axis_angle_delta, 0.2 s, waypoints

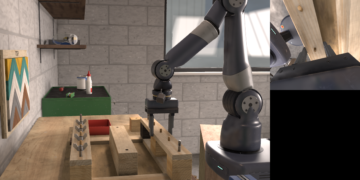R 364 -5 116, 1 -1 -100, 100 1 1, 57. Base. Camera 634 1034 403, -16 -98 -13, -99 17 1

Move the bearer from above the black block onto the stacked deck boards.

position: 0.0 -0.1 1.4; gripper: 4.5
base: 0.0 0.0 0.0
